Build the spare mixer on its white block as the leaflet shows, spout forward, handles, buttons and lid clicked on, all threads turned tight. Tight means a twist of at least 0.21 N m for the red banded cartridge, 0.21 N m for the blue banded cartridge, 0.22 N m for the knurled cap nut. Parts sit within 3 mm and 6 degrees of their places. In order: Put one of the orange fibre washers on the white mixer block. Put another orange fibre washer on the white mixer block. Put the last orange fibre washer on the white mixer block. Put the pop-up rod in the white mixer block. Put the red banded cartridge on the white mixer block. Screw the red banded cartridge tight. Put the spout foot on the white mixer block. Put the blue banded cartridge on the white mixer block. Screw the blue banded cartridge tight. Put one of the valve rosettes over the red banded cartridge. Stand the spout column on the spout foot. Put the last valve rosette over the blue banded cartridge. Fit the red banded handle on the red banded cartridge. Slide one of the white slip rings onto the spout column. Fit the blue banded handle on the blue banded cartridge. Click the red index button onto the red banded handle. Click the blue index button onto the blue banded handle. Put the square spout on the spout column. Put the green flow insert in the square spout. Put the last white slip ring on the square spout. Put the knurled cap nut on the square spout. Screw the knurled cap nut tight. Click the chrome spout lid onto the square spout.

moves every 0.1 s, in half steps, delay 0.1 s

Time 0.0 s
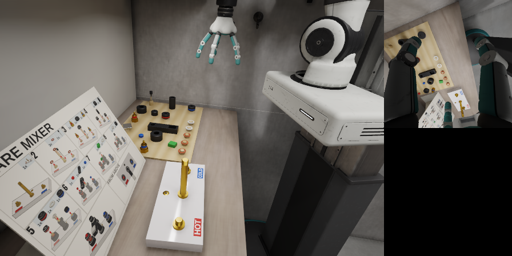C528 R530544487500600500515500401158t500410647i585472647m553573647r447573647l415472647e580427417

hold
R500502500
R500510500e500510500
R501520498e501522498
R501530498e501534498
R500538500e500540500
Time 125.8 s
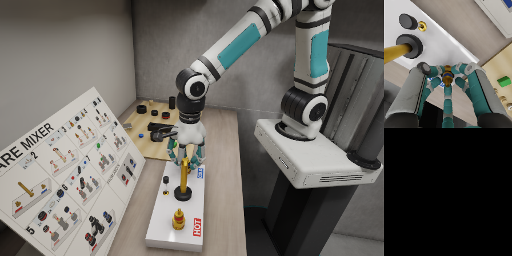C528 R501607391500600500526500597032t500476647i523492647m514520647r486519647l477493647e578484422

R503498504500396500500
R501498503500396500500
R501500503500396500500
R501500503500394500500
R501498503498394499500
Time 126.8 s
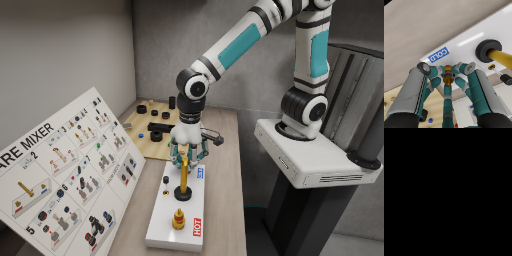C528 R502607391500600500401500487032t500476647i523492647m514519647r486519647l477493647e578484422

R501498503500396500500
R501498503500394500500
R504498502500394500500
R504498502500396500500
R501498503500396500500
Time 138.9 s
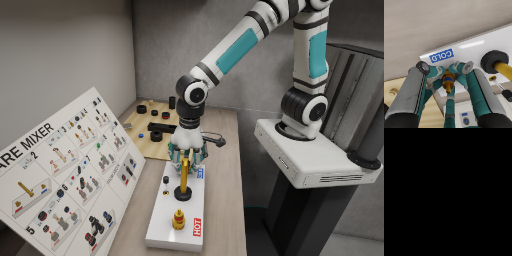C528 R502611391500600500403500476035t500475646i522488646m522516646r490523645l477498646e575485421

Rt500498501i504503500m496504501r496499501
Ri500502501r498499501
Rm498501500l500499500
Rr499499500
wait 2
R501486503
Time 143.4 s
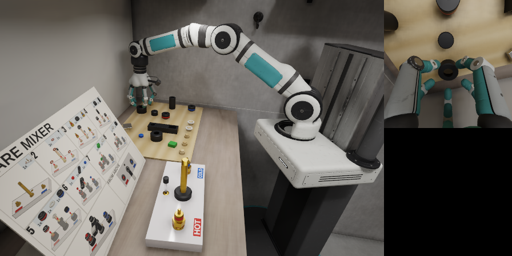C528 R443609509500600500402500480062t500461647i537488647m523532646r477531647l463488646e533524465

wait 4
R501504498
R501514498t500502500i498501500m499499500r501499500l501500500
R504524497i497501499m499498499r501498499
R503528499t500506498i492503497m496494498r505493498l507503498
R503524499t500502500i497501500m499498500r501498500l502501500
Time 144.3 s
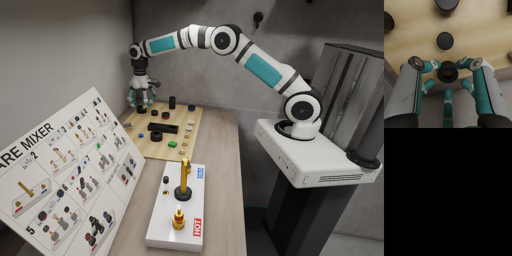C528 R443612508500600500402500480060t500462647i536488647m522531646r478531646l464488646e532524465

R503518499t500504500i497501501m499498501r502498501l503501501
R503508499t500503501i498501501m499498501r502498501l502501501
R501502498t500504500i496501500l504501500
Rt500504500i495502500m497497500r503496500l505502500
Rt500500501m497497500r500499500
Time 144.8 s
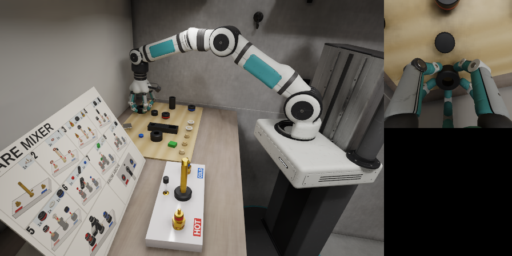C528 R443617509500600500402500480049t500468647i530490646m520527646r481526647l469490646e531526465

Rt500499500i501500500m497497500l499500500
Rt500504499i495501498m498497499r503496498l504501498
R503496499t500509496i488504495m494492496r508490495l512504495
R503484499t500514494i482506492m490486492r511484492l518506492
R504470493i481506491m489485491r512484491l519506491
R509456466l518505492
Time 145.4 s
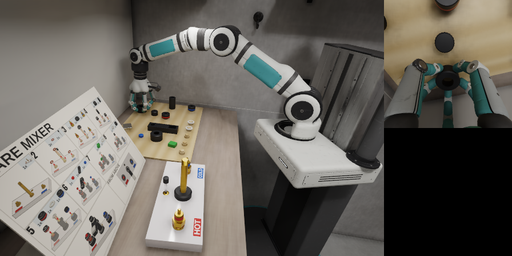C528 R443615508500600500402500480044t500470646i528491646m517524646r482525646l471491646e532525465

R518450434500502500500r511484492
R526456407t500513495i482506492m490486493
R531468389500502500500
R533476381500502500500
R534480380
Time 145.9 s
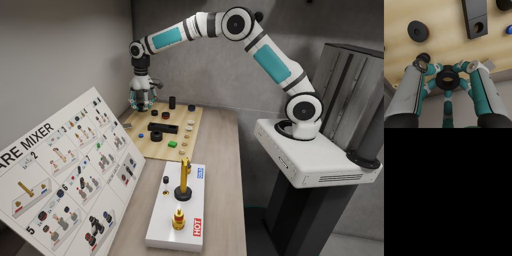C528 R449605487499600500402499481044t500470646i528491646m517524646r482525646l471491646e539510455

R533480381
R532480383
R532478383498502499500
R533478381
R535478382498502499500
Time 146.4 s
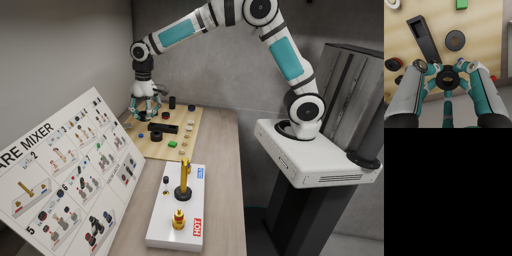C528 R458600454499600500402499482044t500470646i528491646m517524646r482525646l471491646e549497441

R535478382498504499500
R534480384498506499500
R534480384500506500500
R532482383500506500500
R529482381498508499500
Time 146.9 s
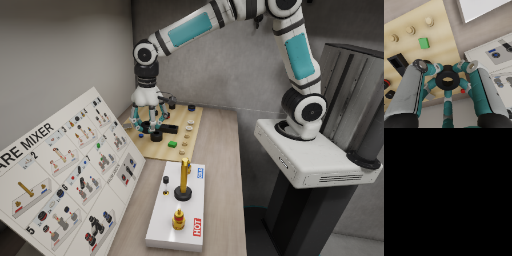C528 R467595422499600501401499487044t500470646i528491646m517524646r482525646l471491646e559491429

R524482383498508499500
R519480383498506499500
R517480382498504499500
R516480381498504499500
R520484381498506499500
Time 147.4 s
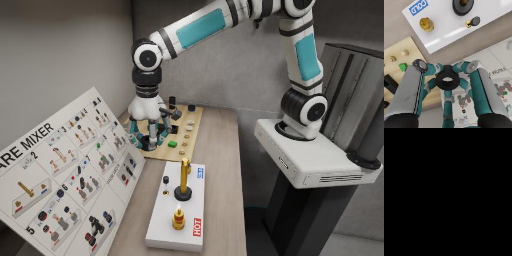C528 R472591390500600501400500493044t500470646i528491646m517524646r482525646l471491646e563490420

R524486381497510501500
R538488386497514501500
R551492391498520499500
R563498398498526499500
R570506406499530502500i482507491m489487493
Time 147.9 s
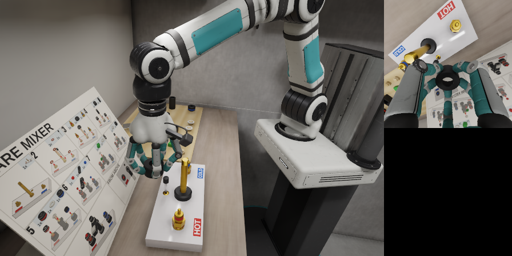C528 R482588358500600501400500506044t500470646i528491646m517524646r482525646l471491646e564492409

R568512423499528502500
R560518442498524499500
R541520463498516499500
R524520481498510499500
R511514492
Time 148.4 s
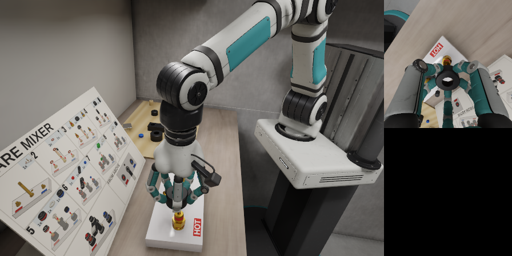C528 R497593341500600501404499527044t500470646i528492646m517524646r482525646l471491646e568491403

R505508498
hold
hold
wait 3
R502498505
hold
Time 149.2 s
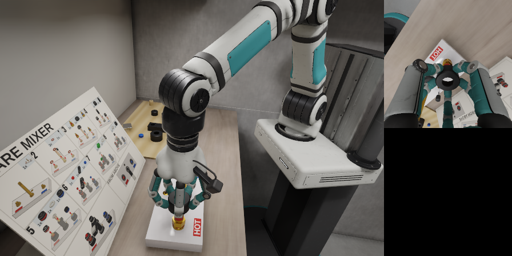C528 R498595340500600500404500528044t500470646i528492646m517524646r482525646l471491646e568492402

hold
hold
Rm491486492l517506492
hold
hold
R504502502
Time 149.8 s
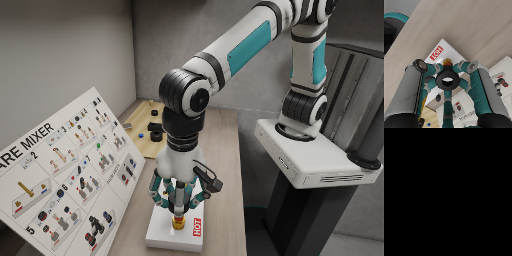C528 R498595341500600500404500528044t500470646i528492646m517524646r482525646l471491646e568492402

R504508502
R504512502
R504516502
R502524501
R501534503
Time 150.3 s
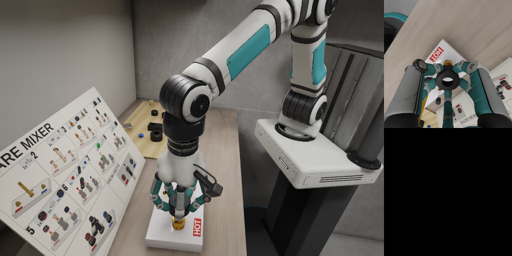C528 R498598340500600500404500528044t500470646i528492646m517524646r482525646l471491646e568492402

R501546503
R501550503
R502540501
R504522502
R504508502
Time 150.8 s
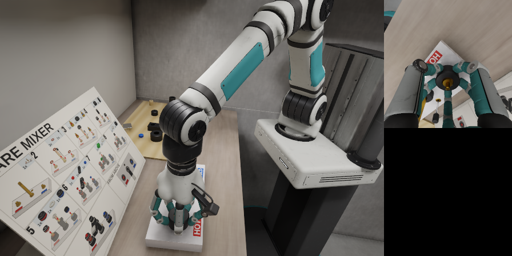C528 R498610340500600500404500528044t500470646i528492646m517524646r482525646l471491646e564495399

hold
R501498503
hold
Rt500510496i487504494m493490495r509488494l513505495
Rt500503499i495501499m497497499r503496499l505502499
Rt500499500i501500500m500501500r499500500l500499500
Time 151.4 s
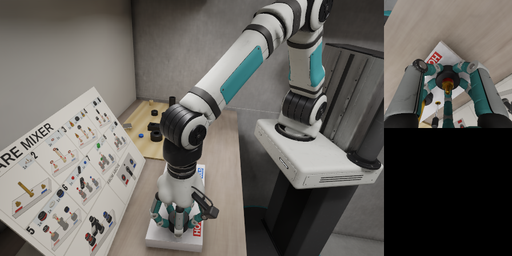C528 R498611340500600500404500528044t500470646i528491646m517524646r482525646l470491646e564496398

Rl500499500
Rm500500499r500500499l499500499
Rt500499499i500500499m500500499r500501499l499500499
Rt500497500i502499500m502502500r499502500l497499500
Rt500494500i507498500m504505500r497504500l495498500
Ri506498500
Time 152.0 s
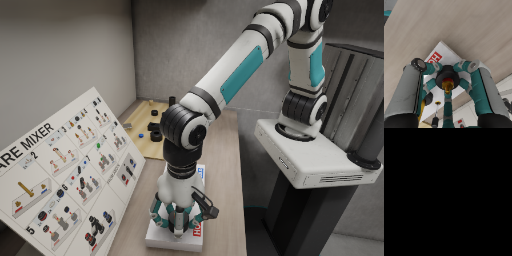C528 R498611340500600500404500528050t500467646i530491646m519526646r481527646l468490646e564496398

Rt500497500m502502501l498499500
Ri501499500
hold
hold
R501484503t500503500i497501500m498497500r502497500l503501500
R501470503t500505500i496501500m497496500r503496500l504501500
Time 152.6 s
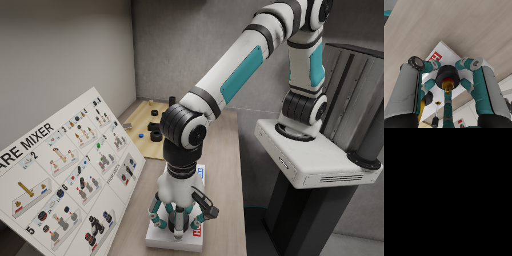C528 R498611340500600500404500528059t500462647i535488646m522530647r478530646l464489646e564496398

R502460501i496501500m497496500l504501500
R502454501t500504500i496501500m498497500r502497500l504501500
R502446505500502500500t500502499i497501499m497496498r502497499l503501499
R502436513500504500500t500507498i491503497m494492496r506492497l509503497
R505422537500510500500t500501500i499500500m500500501r501499500l501500500
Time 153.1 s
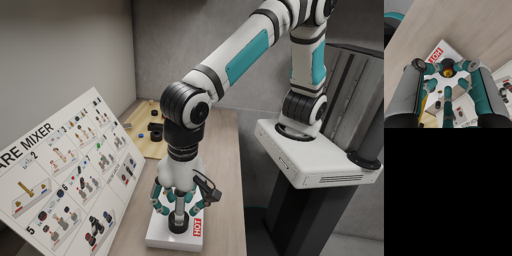C528 R498599341500600500404500529045t500469646i530490646m517524646r482525646l470490646e567493401

R505410565500516500500t500503499i496501499m498497499r502497499l504501499
R504418591500520500500t500497501i503499502m503504502r498503502l497499502
R502434608500522500500t500498501
R501456619501518498500
R497474626501510498500
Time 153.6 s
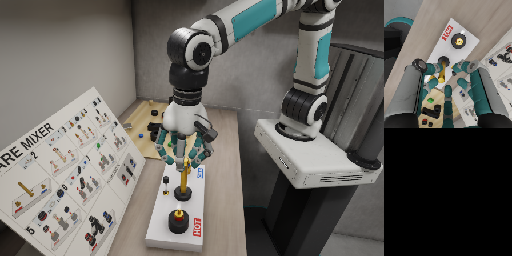C528 R498579362499600499410500544044t500469646i528490646m518524646r483524647l471491646e578485415

R491492628
R489504628502498501500
R486514629502494501500
R484518628502492501500
R484520628503492499500
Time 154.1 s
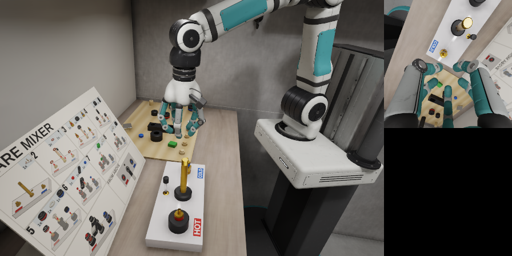C528 R495579396500600499410500544046t500469646i529490647m518525647r482525647l471490647e586482426

R486520629503492499500
R485518631502494501500
R487516632502496501500
R488516630502496501500
R486514629502496501500
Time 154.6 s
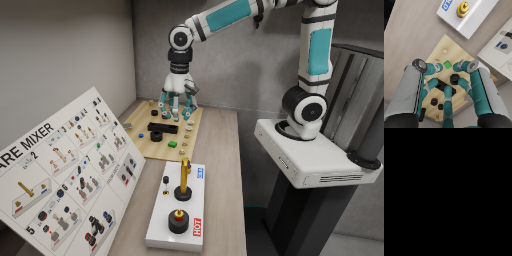C528 R491584431500600499408501540046t500469646i529490647m518525647r482525647l471490647e586482431

R486514629502496501500
R488516630503496499500
R486518629503496499500
R486518629502494501500
R486518629502494501500
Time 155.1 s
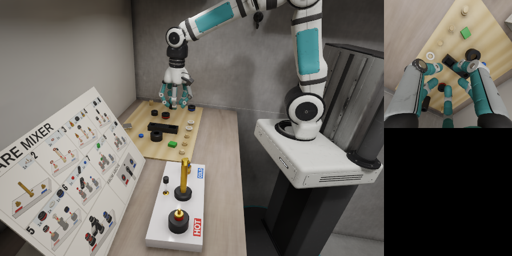C528 R487588465500600499407501536046t500469646i529490647m518525647r482525647l471490647e577484438

R486518629502494501500
R486518629502494501500
R486516629503494499500
R486516629504494500500
R486518625504496502500
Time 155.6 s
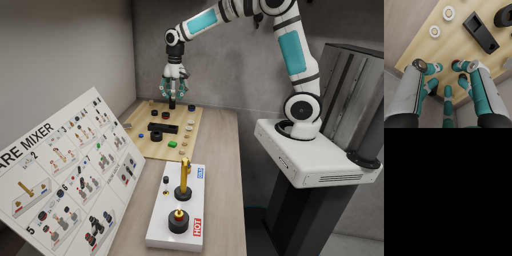C528 R483593499501600499405501531046t500469646i529490647m518525647r482525647l471490647e566490451

R489518611502496501500
R492520594
R493520567502498501500
R497518539
R499512518
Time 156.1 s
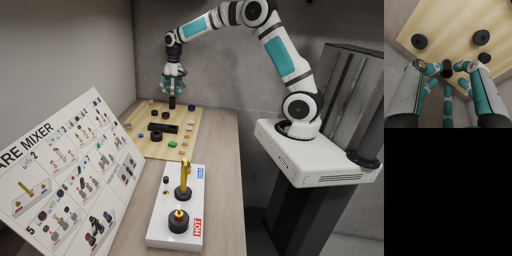C528 R480598524500600499404500528046t500469646i529490647m518525647r482525647l471490647e556500465

R502508505
hold
hold
hold
hold
hold
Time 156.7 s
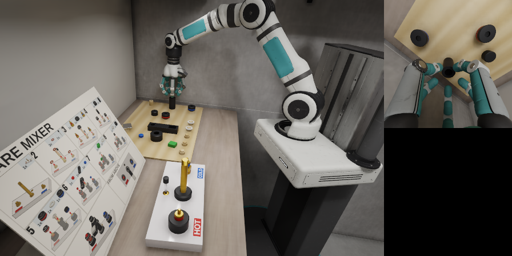C528 R480600526500600500404500528046t500469646i529490647m518525647r482525647l471490647e555502467

R502498496
R503498495
hold
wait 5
R503508499
R501522498
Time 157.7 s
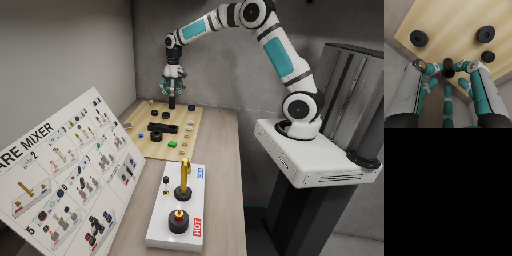C528 R480600525500600500404500528046t500469646i529490647m518525647r482525647l471490647e556501466

R501534498
R504538497t500502500i498501500m499499500r501498500l502501500
R504540497i497501499m498497499r502497499l503501499
R503540499t500506498i491503497m495493497r505492497l509503497
R503536499t500502500i498501500m499498500r501498500l502501500
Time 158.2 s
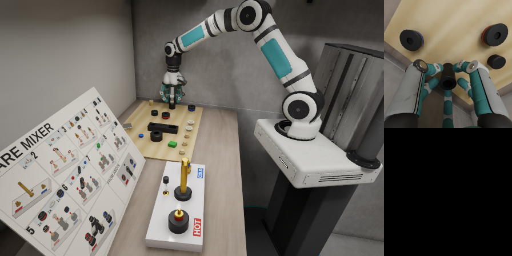C528 R480610525500600500404500528041t500471646i527491646m517523646r484523646l473491646e553504468

R503528499t500504501i497501501m498498501r502497501l503501501
R501512498i498501501m499499501l502500501
R501502498t500504500i496501500m498497500r503497500l504501500
Rt500506500i496502500m497496500r503496500l504501500
R503498499t500501499i501500500r501500499l499500500
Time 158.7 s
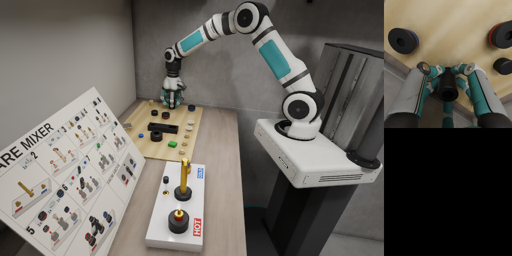C528 R480616525500600500404500528032t500476647i522493647m514520646r486519647l477493647e552506469

Rt500503499i497501499m498498499r503497498l503501499
Rt500508496i489503495m494492495r507490494l511503495
R503496499t500513494i483505491m491487491r510485491l517505491
R504484497t500513493i482506490m490486490r511484490l518506490
R502470492
R505458466500498500500i484505491m490487492l517505491
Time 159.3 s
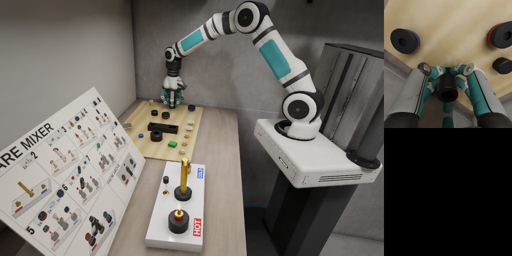C528 R480614525500600500404500528028t500478646i520493646m513518646r487518646l479493646e552506469

R510450437
R513452409500496500500
R516460392500496500500
R516468383500496500500
R516470381500496500500
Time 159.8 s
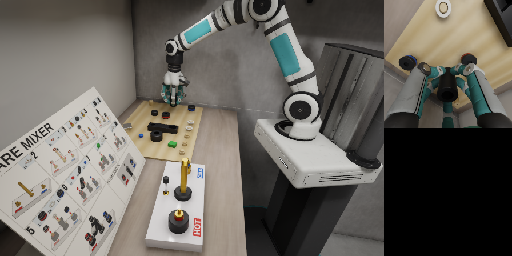C528 R483603504500600501403500525028t500478646i520493646m513518646r487518646l479493646e559495458

R516470381498496499500
R516470383498496499500
R516470383498496499500
R515470382498496499500
R515472382498496499500
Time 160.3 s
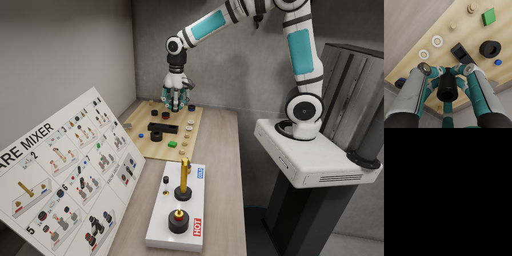C528 R487596472500600501402500522028t500478646i520493646m513518646r487518646l479493646e571486442

R515472382497494501500
R515472382
R515472382498496499500
R515472382498496499500l518504490
R514472384498496499500
